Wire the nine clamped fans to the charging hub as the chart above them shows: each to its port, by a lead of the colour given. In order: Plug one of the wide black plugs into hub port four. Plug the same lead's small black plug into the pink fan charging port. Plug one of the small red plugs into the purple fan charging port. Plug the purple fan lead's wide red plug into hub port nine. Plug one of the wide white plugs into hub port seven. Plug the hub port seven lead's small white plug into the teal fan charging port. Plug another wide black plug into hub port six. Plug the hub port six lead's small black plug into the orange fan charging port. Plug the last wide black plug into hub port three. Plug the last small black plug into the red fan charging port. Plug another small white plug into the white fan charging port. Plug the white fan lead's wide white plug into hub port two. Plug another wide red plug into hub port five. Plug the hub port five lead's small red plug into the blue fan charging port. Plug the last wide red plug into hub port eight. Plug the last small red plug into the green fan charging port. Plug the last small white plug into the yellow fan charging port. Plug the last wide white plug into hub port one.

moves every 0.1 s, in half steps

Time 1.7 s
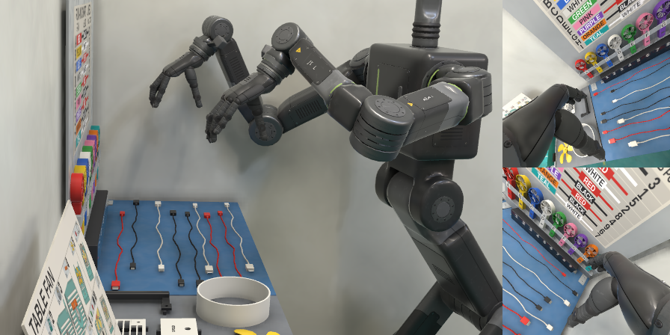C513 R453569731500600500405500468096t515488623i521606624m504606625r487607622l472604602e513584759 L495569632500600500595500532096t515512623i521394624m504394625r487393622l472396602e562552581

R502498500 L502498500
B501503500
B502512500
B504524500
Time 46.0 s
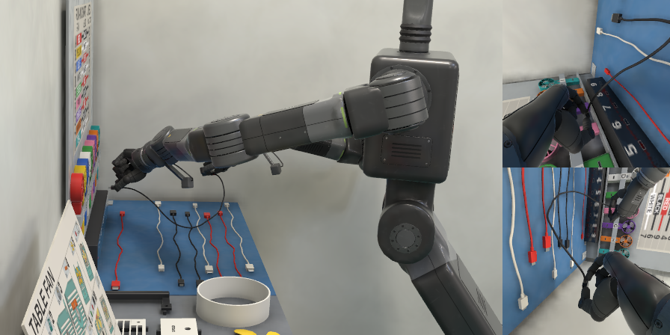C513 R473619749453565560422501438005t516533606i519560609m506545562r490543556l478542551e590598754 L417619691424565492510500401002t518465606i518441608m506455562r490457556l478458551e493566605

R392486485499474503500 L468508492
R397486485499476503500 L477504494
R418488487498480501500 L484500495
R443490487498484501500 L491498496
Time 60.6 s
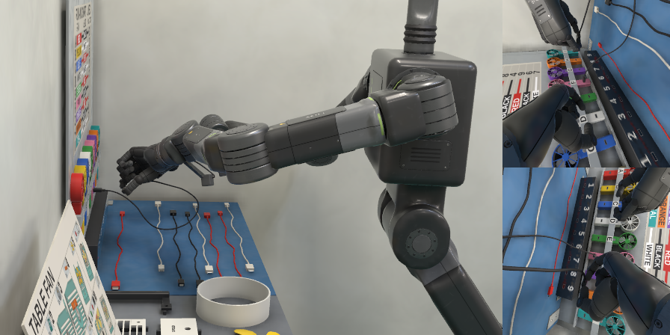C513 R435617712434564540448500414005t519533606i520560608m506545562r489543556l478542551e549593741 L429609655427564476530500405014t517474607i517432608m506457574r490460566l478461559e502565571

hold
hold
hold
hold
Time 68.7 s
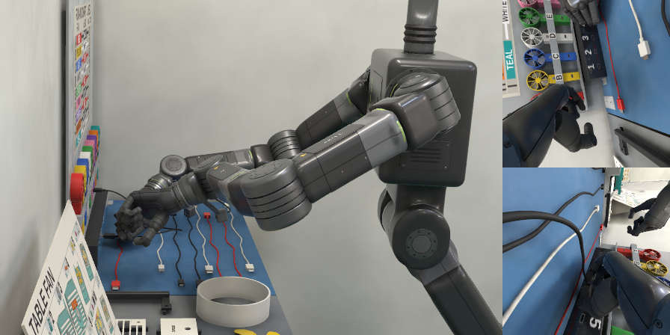C513 R426642664425564485520500402002t518534606i519560607m506543574r490541566l478539559e528594715 L443621600450564442575500434014t517474607i517432608m506457574r490460566l478461559e514575540

hold
Rt500501500
Rt500502500
Rt500500499i500498499
Rt500504497i501494497m500500498r500500498l501500498
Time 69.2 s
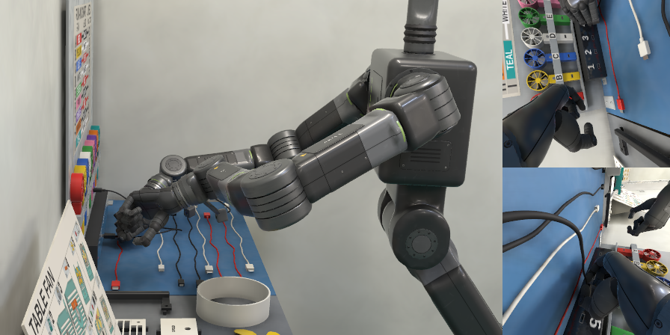C513 R426642664425564485520500402000t518536606i519557607m506543574r490541566l478539559e528594715 L443621600450564442575500434014t517474607i517432608m506457574r490460566l478461559e514575540

Rt500499500i500499500m500500501r500500501l501500500
Rt500504499i500497499m500500499r500500499l500500499
Rt501505498i501496498m500500497r500500497l500500497
Rt500504499r500500497l501500497
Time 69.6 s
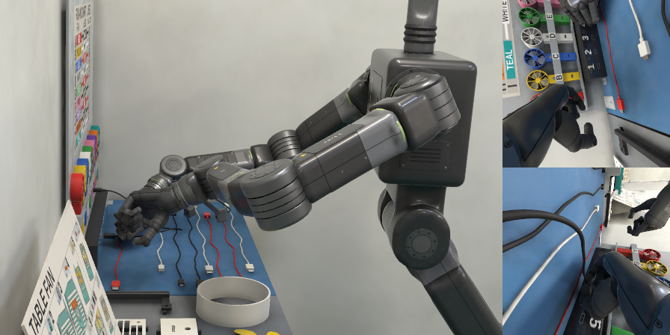C513 R426642664425564485520500402000t518538605i519554607m507543572r490540564l478539558e528594715 L443621600450564442575500434014t517474607i517432608m506457574r490460566l478461559e514575540

Rt500502500i500498500m500500497r500500497
R500496500m500500497r500500497l501501498
R496494499m500500497
R491492499m500501498r500501498l500501499
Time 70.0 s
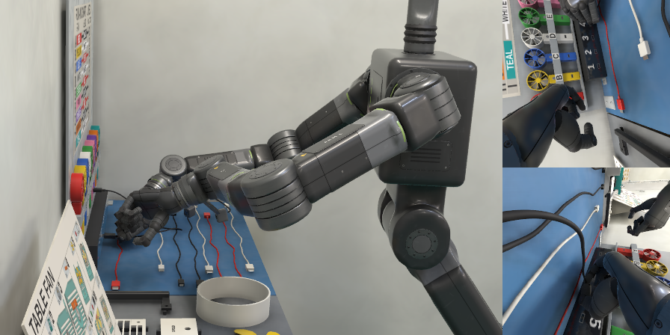C513 R426642664425564485520500402000t518538606i519554607m507543568r490540561l479540555e527594715 L443621600450564442575500434014t517474607i517432608m506457574r490460566l478461559e514575540

R487492498m500501500r500501500
R483490499t499501500i500499500m500500501l500500501
R481490500m500500502r500500502
R481490500i500499500m500500502l500499502
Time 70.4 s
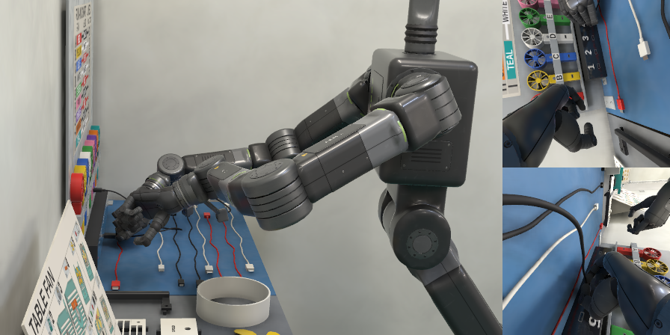C513 R425641664425565485520500402000t519538605i519555607m507544568r490541561l479540555e526593714 L443620600449564442575500434014t517474607i517432608m506457574r490460566l478461559e514575540

R479488498t499501500
R482494497t499502500i500498500
R484496497t499502500i500497499m500500499r500500499l500501499
R487496498t499503500i501495499m500500497r500501497l501501498
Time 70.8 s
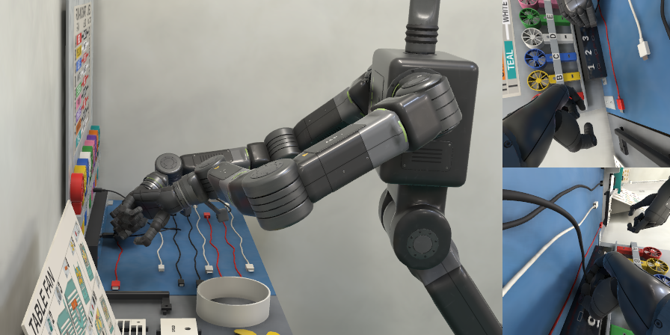C513 R424641663425564485520500402000t519538605i519555607m507544569r490541562l478540556e525593712 L443620600449564442575500434014t517474607i517432608m506457574r490460566l478461559e514575540

R487494500t499504499l501501498
Rt499505499i501494498m500500497r500501497l500501498
R488494502m500500497r500501497l500500498
Rt499504499i501495498l500501498
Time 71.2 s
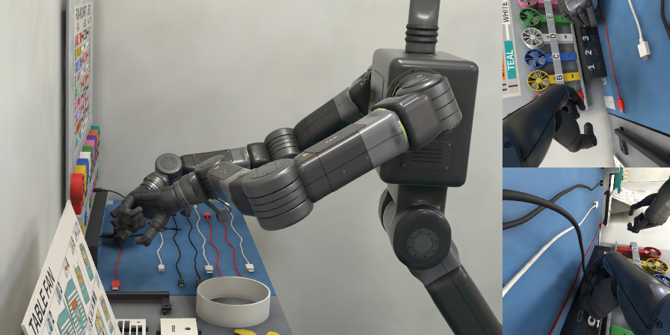C513 R423641663425564485520500402000t519538605i519555607m507544565r490542558l478541553e525593712 L443620600449564442575500434014t517474607i517432608m506457574r490460566l478461559e514575540

Rm500501498r500501498l500501498
hold
Ri500496499 Lt500505500i500496500
R492496500t498498502i499501500m500499502r500499502l501499501 L497502499501500497500t499507500i499494500
R494496500t497490503i498511501m500500506r500496504l500499503 L495506497
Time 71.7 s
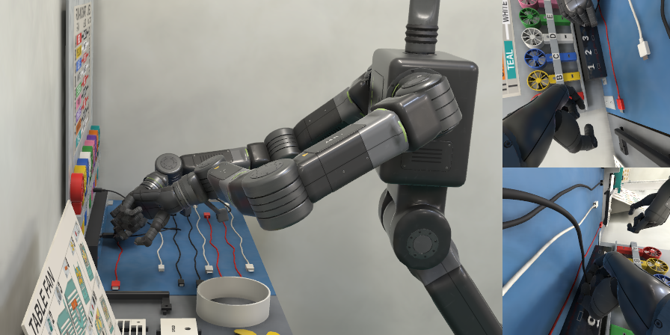C513 R423641663425564485520500402000t519538604i519555607m507545564r490543557l478542551e525593712 L443621600450564442575500434020t517478607i517428608m506457574r490460566l478461559e514575540

R498496501t497483502i497518501m500498508r500498508l500498504 L494508495t500503500
R503494501t497481502i497519501m499499508 L494510495500498500500i500499500
R509490503t497486501r500500505l501499505 L497510497
R522486504i499503500l501499504 L499510498500498500500
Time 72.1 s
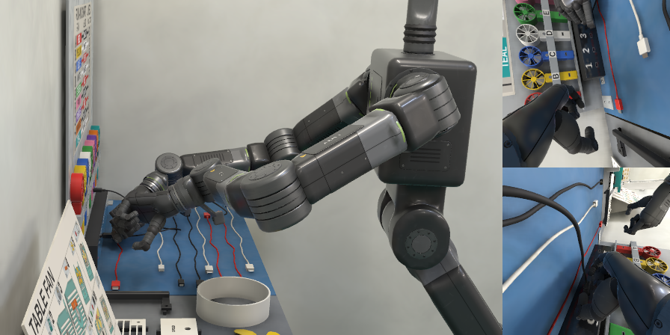C513 R423640664425564485520500402024t516520606i516575608m506543573r490540565l478540556e526593714 L441623600451565442576500435024t517480607i516426608m506457574r490460566l478461559e514575541

R533474504t500499500e522500543 L501508497500498500500
R540462506i500499500l500500501 L499510496
R544444505500500500500 L497510497500498500500
R548430506 L497510497
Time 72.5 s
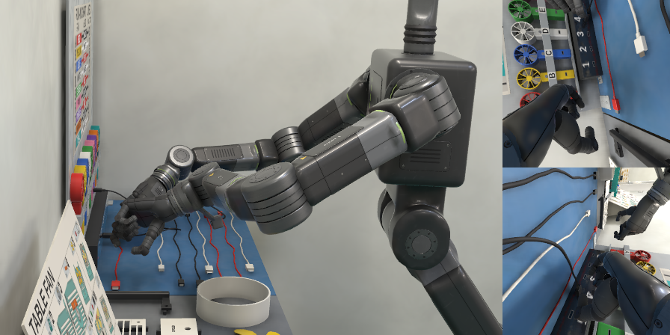C513 R430634665425564485520500402025t516519606i516575608m506543574r490540566l479539559e531593723 L441625599452565441577500436024t517480607i516426608m506457574r490460566l478461559e515577541

R549418508 L497508497501498502500
R550412512500502500500 L496510495
R539422524500508500500 L497510497500498500500
R523442541500514500500 L497510497
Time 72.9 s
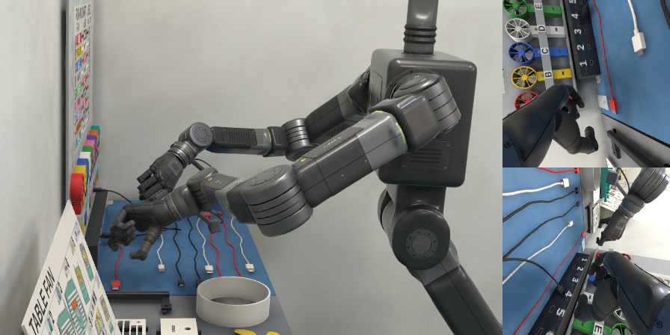C513 R439618668424564487517501402025t516519606i516575608m506543574r490540566l479539559e536588735 L440627598452565441578500437024t517480607i516426608m506457574r490460566l478461559e515578542

R499470565500522500500 L497508497500498500500
R483492585500530500500 L497510497
R473506596500536500500 L497510499
R473510601500538500500 L499510496500498500500
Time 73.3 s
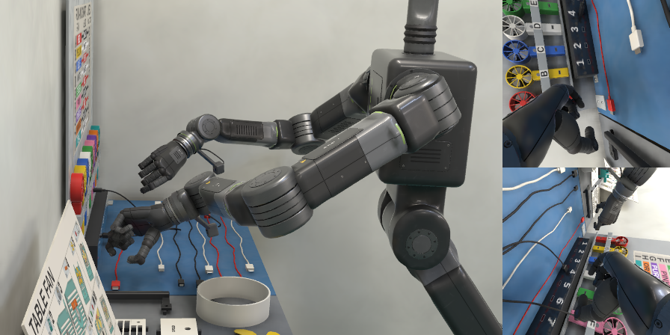C513 R437615683423564501499501400025t516519606i516575608m506543574r490540566l479539559e541586741 L439630598453565440578500438024t517480607i516426608m506457574r490460566l478461559e515579543

R471510601500538500500 L498510494
R471510601500538500500 L498510494
R471512601501540502500 L497508497
R472512599501540502500 L497508497500498500500
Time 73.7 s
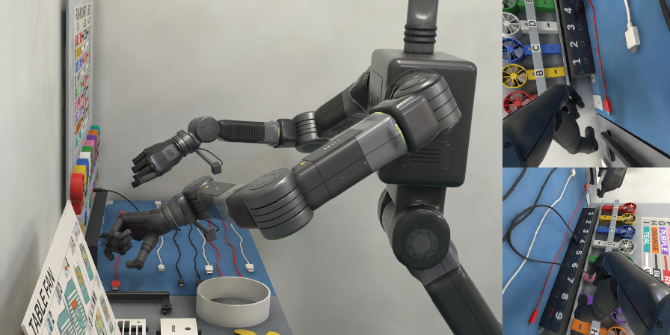C513 R431618704426564521473500404025t516519606i516575608m506543574r490540566l479539559e544585744 L438632598453565440579500438024t517480607i516426608m506457574r490460566l478461559e515580544

R472512597500538500500 L496510495
R470514593500536500500 L496510495
R469528577501532502500 L496510495501498502500
R467544556503526501500 L499510496
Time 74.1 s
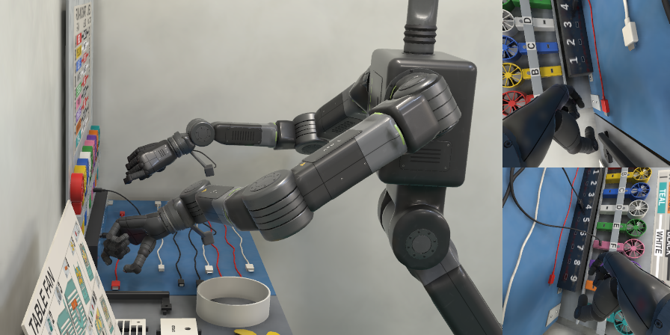C513 R425622723433564538451500413025t516519606i516575608m506543574r490540566l479539559e543586743 L437634597454565439580500439024t517480607i516426608m506457574r490460566l478461559e515581545

R467560529502520499500 L499510496500498500500
R466566513500514500500 L499508496
R475560501501510502500 L499506496
R483540499503506501500 L499504496
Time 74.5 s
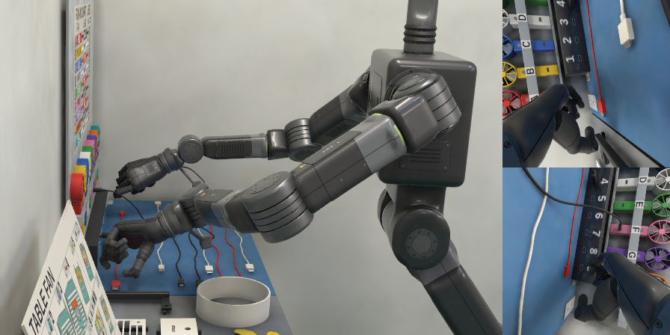C513 R419634728438564545442500419025t516519606i516575608m506543574r490540566l479539559e538590735 L437636596455565439580500440024t517480607i516426608m506457574r490460566l478461559e516581545

R492520496
hold
hold
hold
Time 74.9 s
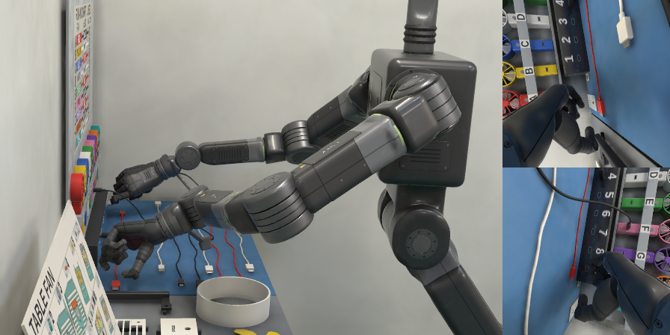C513 R418637728438564546441500419025t516519606i516575608m506543574r490540566l479539559e536590733 L437637596455565439580500440024t517480607i516426608m506457574r490460566l478461559e516582545

hold
hold
R501496497
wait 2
R501514497498500501500 L503516497501498502500e498502507
R501532496 L503534497
R501538497 L503538497
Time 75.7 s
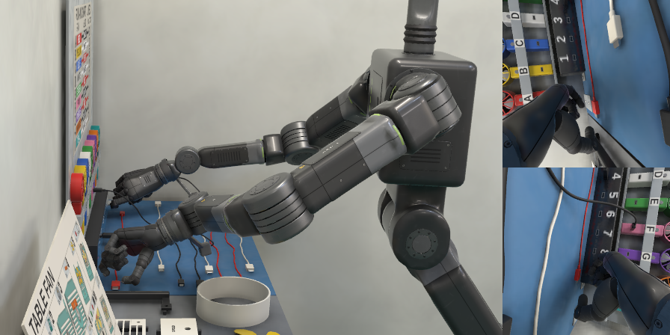C513 R417641727438564545441500419025t516519606i516575608m506543574r490540566l479539559e536591732 L437641596455564438581500441024t517480607i516426608m506457574r490460566l478461559e516582546

R501526497 L501528497
R504514499 L504516499
R508508498 L508512500
R517504501 L515506502
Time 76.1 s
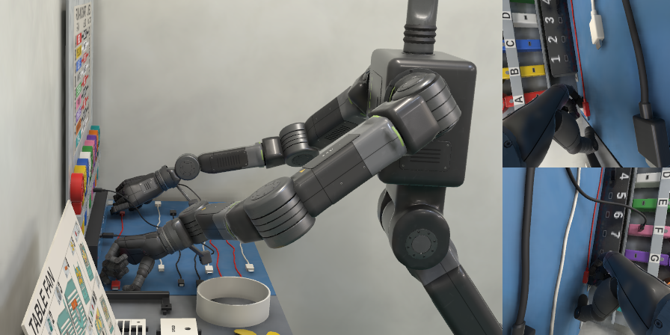C513 R418645727438564545441500419025t516519606i516575608m506543574r490540566l479539559e535592731 L437645596455564438581500441024t517480607i516426608m506457574r490460566l478461559e517584548

R524500503 L520500502
R528496504 L526496502
R530494501 L526494502
R521482502500502500500 L520484502500498500500
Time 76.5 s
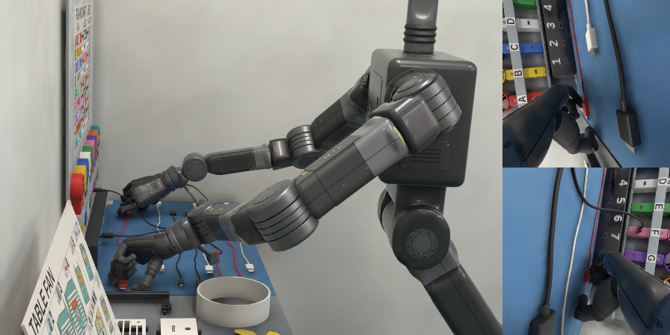C513 R422645728438564545441500419025t516519606i516575608m506543574r490540566l479539559e540593734 L441644597454564439581500441024t516480607i516426608m506457574r490460566l478461559e518585546

R510474499500506500500 L510476499500494500500
R502474493500514500500 L503474501500484500500
R501480489500526500500 L499480503500474500500
R501484489500536500500 L498486507500466500500
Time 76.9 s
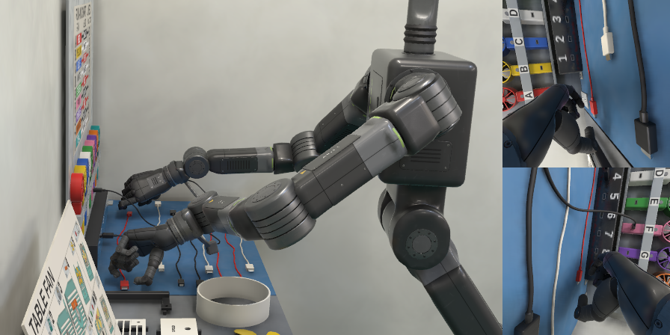C513 R424640727444565552432499427025t516519606i516575608m506543574r490540566l479539559e542597731 L442640597462565434587501451024t516480607i516426608m506457574r490460566l478461559e517585549

R501488491500540500500 L498488507500462500500e483506560
R501488489502542499500 L500490508500460500500e482504564
R501490489502542499500 L499488509500460500500
R501490489502542499500 L499490509500460500500
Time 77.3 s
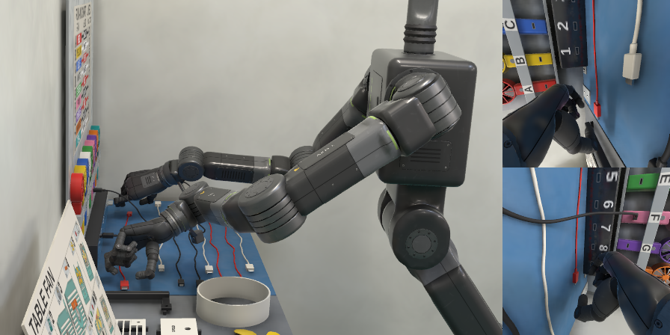C513 R424639727458565564416500445025t516519606i516575608m506543574r490540566l479539559e541605717 L443639598479565427596500473024t516480607i516426608m506457574r490460566l478461559e514587560

R501490489502542499500 L499490509500460500500
R500488487502542499500 L499490509498460501500
R502490487500542500500e469494447 L500490508498462501500
R500488487501536502500e470486470 L500490506500466500500
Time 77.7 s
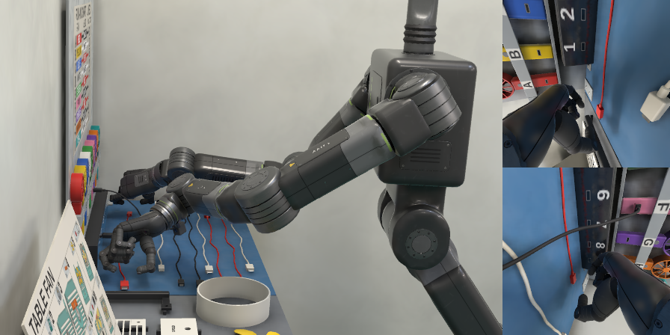C513 R425638725480565573403500474025t516519606i516575608m506543574r490540566l479539559e536606704 L443637600501564424600500502024t516480607i516426608m506457574r490460566l478461559e512587574

R501490491503528501500e473482487 L502492506500474500500
R500492494503516501500e481486493 L503494503500484500500
hold
L501498497
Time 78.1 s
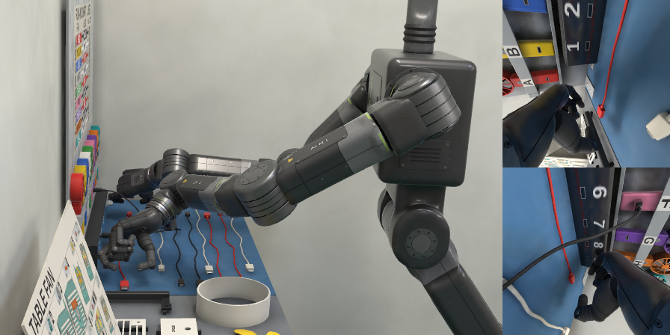C513 R425637725487564575401499484025t516519606i516575608m506543574r490540566l479539559e533603702 L443637601509565424599500512024t516480607i516426608m506457574r490460566l478461559e511585580

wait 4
L501498497
hold
hold
Rt501504500i501495500 Lt501494500i501505500
R502496499499500498500e495494510
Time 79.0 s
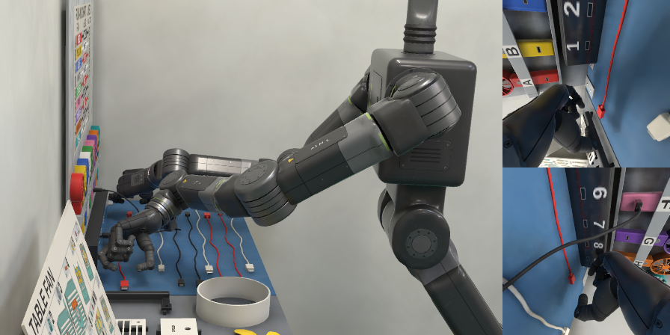C513 R425637724487564575401500483022t517521606i517572608m506543574r490540566l479539559e533604702 L443637601509565424599500512020t517478607i517428608m506457574r490460566l478461559e511585580

Rt500504500i500495500 Li500505500
R500500500i501495500 L501500497i500503500
R497516499500506500500e489492497 L497516499500496500500
R495532497500512500500t500503500i500497500e479486488 L495532497500492500500t499502499i500502499e501496535
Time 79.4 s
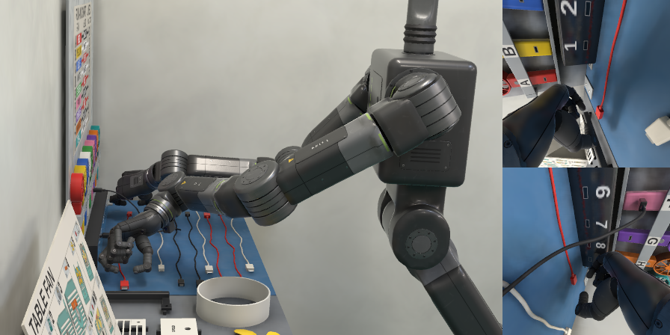C513 R425639724489565576401500486016t517524606i518566608m506543574r490540566l479539559e532602704 L443639601510564424599500513015t517474607i517432608m506457574r490460566l478461559e511586581

R495536497500512500500t501503500 L496538499500492500500t500497498i501506498m500500498r500500498l501500499e500494542
R495530497500508500500t501503500 L496530499501494502500t500501500i500501500m499500500r499500500l501500500e500492534
R499520498t500500499i500498499 L499520498t500496499i500503499m500500499r500500499l500500499
R502514499t500503499i501495498m500500498r500501498l500500499 L501514497t500500501i499497501m500500501r500500501l500500501
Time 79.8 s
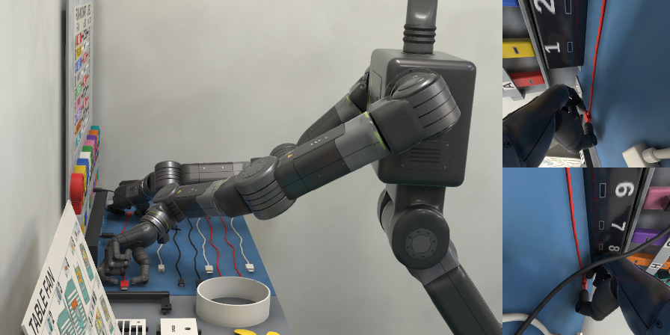C513 R424645725493565576400501491012t517527606i518565607m506543574r490540566l479539559e528600701 L442645601513564425599500517012t517473606i518436607m506457573r490460565l479461559e512585588

R502510499t500506498i501492497m501500497r500500497l501500497 L504510499
R501508497t501505499i501495498m501500497 L502510499
Ri500498500m500500497r500500497l501501497 Lt501502501i500498501
R503508497t501500501i500501501m500500497r500500497 Li499497501
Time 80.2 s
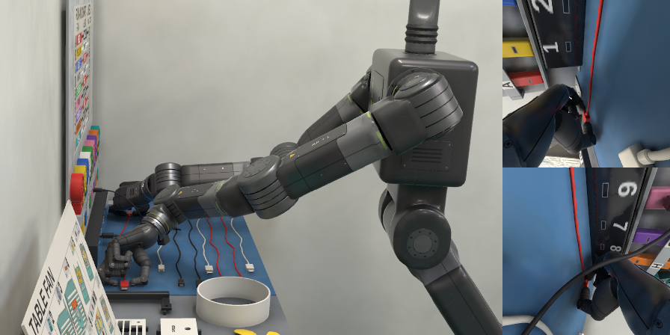C513 R424645725493565576400500490005t517532605i518560606m506543569r491540562l479540556e528600700 L442645601512564425599501517012t516472605i518434607m506457574r490460566l479461560e512585589

Ri500502501m500500497l500500498
Ri499503501r499501498l500500498 Lt501503502i499497502
Rt500498501m500501499l500500499 Lt502503502i499496502
Rt501503499i501494499m500501501r500501500l500500501 Lt501497501i500503501
Rt502511496i502487496l500500501
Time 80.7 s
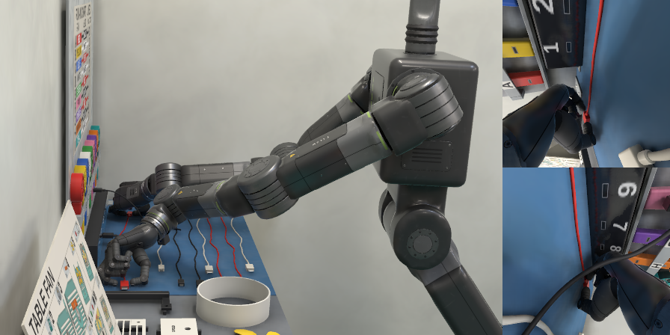C513 R424645724492565576400500490003t517533604i518560605m507544568r490541560l479540554e528600700 L442645601512565425599501517011t516472606i517434607m506457574r490460566l479461560e512585589

Rt503519491i504480490m500500499r500501499l500501499 Li500504501
Rt503519490i504481489m500500497r500501498 Lt502496500i501504501
Rt503521488i504480488r500501497l500501498 Li501504501
Rm500500497l500501498 Li501505500
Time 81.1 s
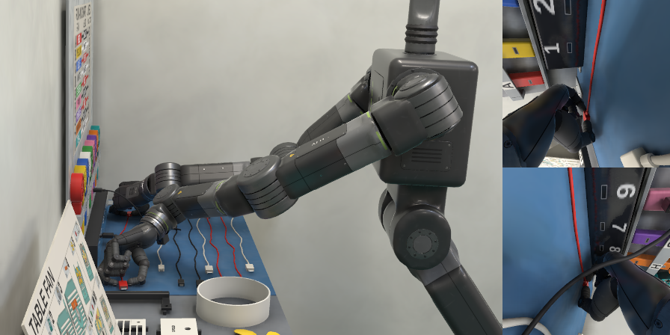C513 R424645724492565576400500490002t517534606i519558607m507544565r490542558l478541553e527600700 L441645601512565425599502517007t516469606i518436608m506457574r490460566l479461560e512585589

Rt503521487i504479487m500501498r499501498 Lt501497500
Ri504479486
Lt501497500i501505500
Lt502498499i501504499
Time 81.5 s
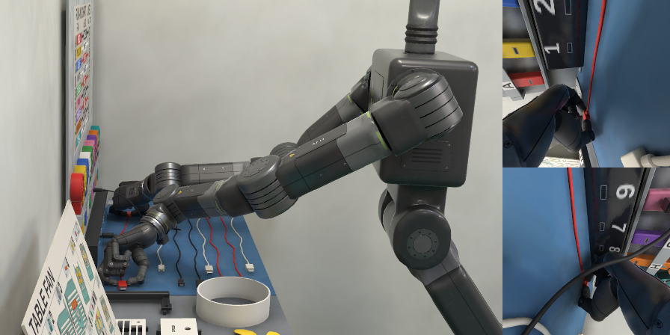C513 R423645724492565576400500490002t517534606i519558607m507545563r490543556l478542552e527600700 L441645601512565425599502517005t516467606i518437608m506457574r490460566l479461560e512585589

Lt502490494i502512494m500500498r500500497l500500498
Lt503482489i504520488m500500497
Lt504480488i505521487m500500497r500500497l501500497
Lm500500497r500500497
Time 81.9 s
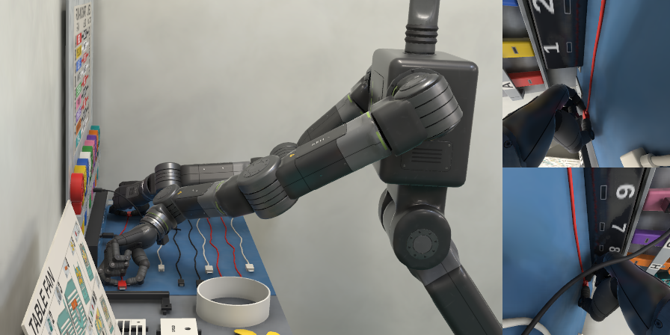C513 R423645724492565576400500490002t517534606i519558607m507545563r490543556l478542552e527600700 L441645601512565425599501517004t517466605i518437607m506457571r490460563l479461557e512585589

Lm500500497r500500497l501499497
Lm500500497r500500497
Lm500500497r500500497l500500498
Lm500500497l500500498
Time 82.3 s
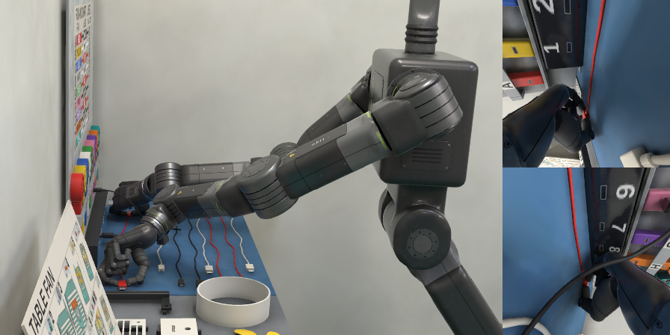C513 R423645724492565576400500490002t517534606i519558607m507545563r490543556l478542552e527600700 L442645601512565425599501517003t517465605i518437607m506457567r490460560l479460554e512585589

Lm500500497r500499497l500500498
hold
Lm500499498l500499498
hold
Lr499499499l500499499
R505502503 L506504498
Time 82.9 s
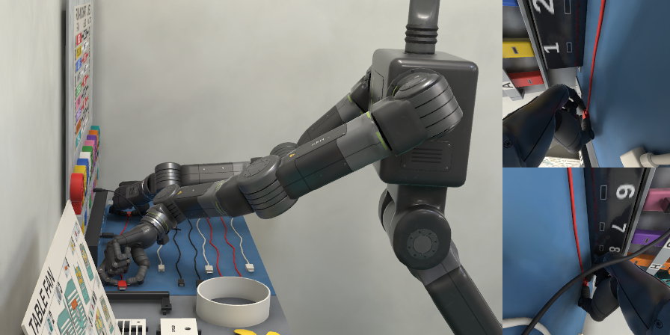C513 R423645724492565576400500490002t517534606i519558607m507545563r490543556l478542552e527600700 L442645601512565425599501517004t517465605i518437607m506456563r490458556l478459551e512585589

R505492503 L506496498
R504474501 L506486498
R504456499m500500499l500500499 L504474499
R506440494501494502500t503517489i503483488r500501499 L505460503t502482489i504519489m500499499r500498499l500499500
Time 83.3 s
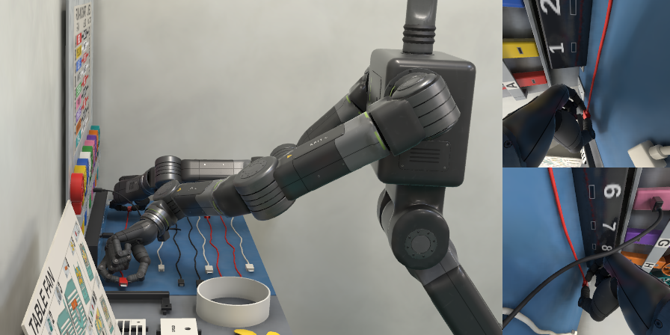C513 R424640724493565576400500490002t517534606i519558608m507545563r490543556l478542551e528600701 L442642601513565425599500517004t518466606i518438607m506455563r490458556l478459551e511585587

R509436495500486500500t502512492i502487491m500501498r500501498l500501498 L504452505t501486491i503515492m500499498r500499499l500499499
R511438495500476500500t502509494i502490494 L505444509500506500500t500491494i502511495r500499499
R511440496500468500500i501490494l501500500 L505436515499510498500t500491495i502510495
R513446496500464500500t501510494i500489493m500499501r500500501 L508430518499516498500
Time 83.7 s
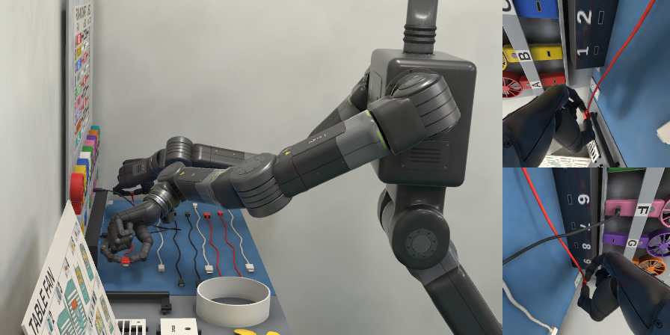C513 R425629723480565574404500473002t518534606i521558608m507546561r490544555l478543550e533603708 L442631603509565424599500512005t518467606i518439607m506455561r490457555l478458550e509582582

R511446496500462500500t501513493i500486492 L510430524500518500500i502510495m500500501
R511456495500468500500t502515491i501484490 L510442520500516500500e488478474
R509466495500476500500t502517490i501482488 L507456515500512500500t501489494i502511494l500500501
R505480496t503519489i502482487 L506476505t501490494i502510495
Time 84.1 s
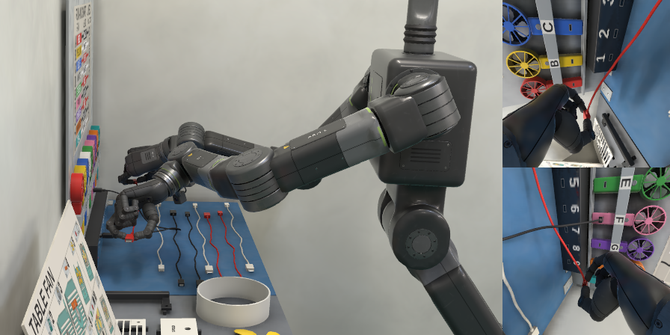C513 R426621722466565568411500455002t517534606i520558608m507545562r490543556l478542550e538603717 L443621607501565424600500502005t518467606i518439607m506455562r490457555l478458550e507578577

R501488497500496500500t503514492i502485490m500501500r500500499 L503488501500504500500t500491495
R501496497t502510494i501489493m500501499
Rt501509494i502490494 L501498497500500500500
Rt500509495m500499500
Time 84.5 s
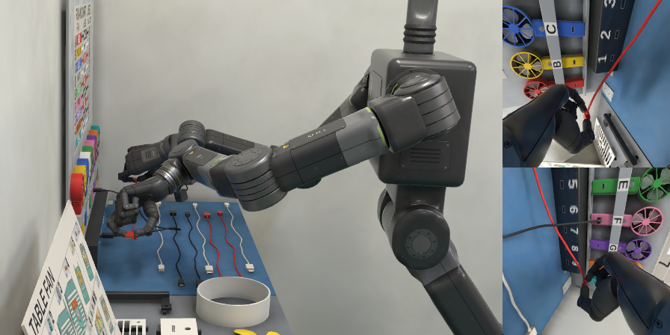C513 R426621722465565568411501454002t519534606i518557607m507546561r490543555l478542550e538602718 L443620607501564424600500501005t517467606i519439607m506455562r490457555l477458551e507578577

hold
hold
hold
hold
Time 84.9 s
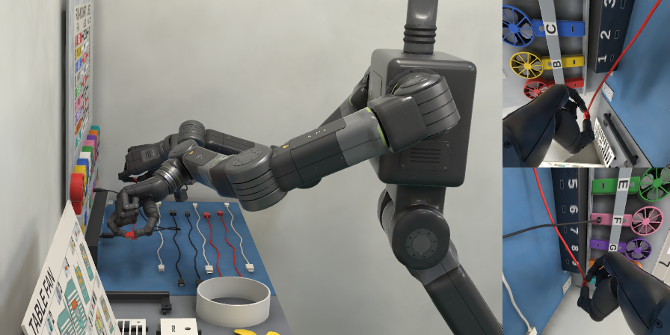C513 R426621722466565568411500454002t518534606i518557607m507545562r490543555l478542550e538602718 L443621607501564424600500501005t517467606i519439607m506455562r490457555l477458551e507578577

hold
hold
B501497500
B506487500
B514473499
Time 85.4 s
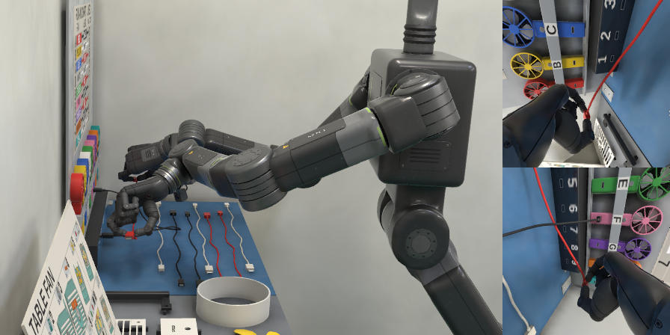C513 R426620723465564568411501454001t518534606i519557607m507545562r490543555l478542550e537602720 L443620608501565424600500501005t517467606i519439607m506455562r490457555l477458551e506578579

B519461499
B522455499
B521457499
B517465499
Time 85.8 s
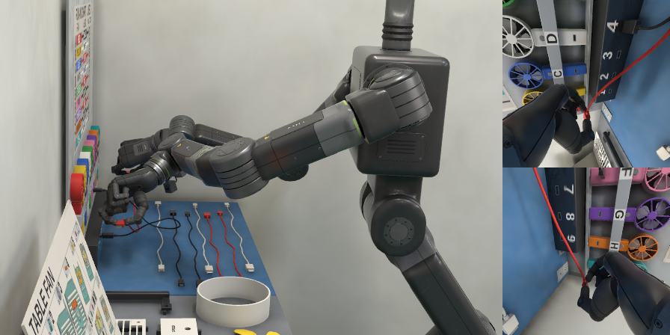C513 R417621744466565568411501455001t518534606i519557607m507545562r490543555l478542550e529602738 L434621629501564423600500501005t517467606i519439607m506455562r490457555l477458551e497578597

B509480500
hold
hold
hold
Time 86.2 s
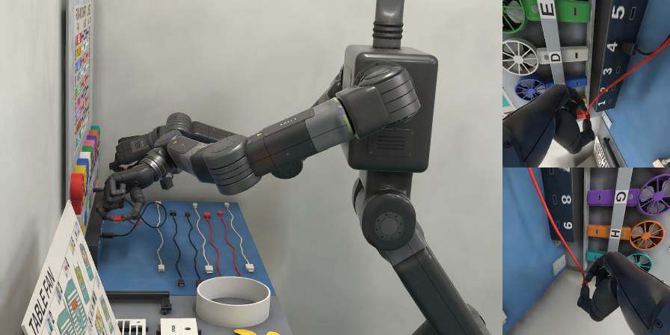C513 R416620747465564568411500455001t518534606i519557607m507545562r490543555l478542550e527603743 L433620632501565424600500501005t517467606i519439607m506455562r490457555l477458551e495578600

hold
hold
hold
hold
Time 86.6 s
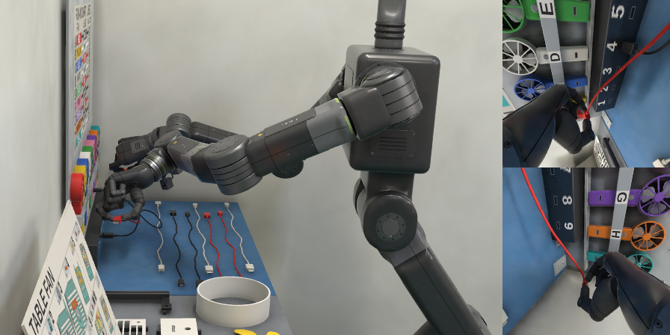C513 R415621748466565568411501455002t518534606i519557607m507545562r490543555l478542550e527602743 L432621633501564423600500501005t517467606i519439607m506455562r490457555l477458551e495578602

hold
hold
hold
hold
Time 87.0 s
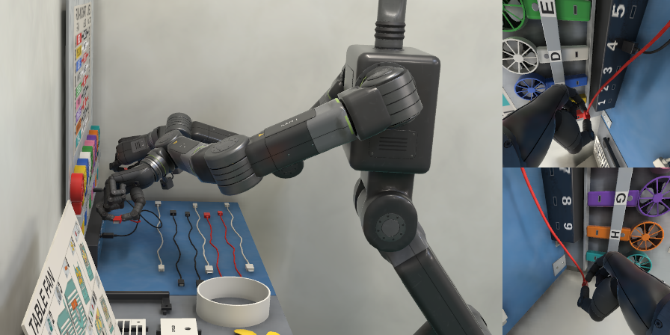C513 R416621748466565568411500455002t518534606i518557607m507545562r490543555l478542550e527602743 L432621632501565424600500501005t517467606i519439607m506455562r490457555l477458551e495578602

R505494484500484500500 L507496510500510500500
R511490469501468502500 L513494521500522500500
R516488459501460502500 L517494528500528500500
R516490457500458500500t500511494i502488493m500500501r500500501 L517492528500528500500
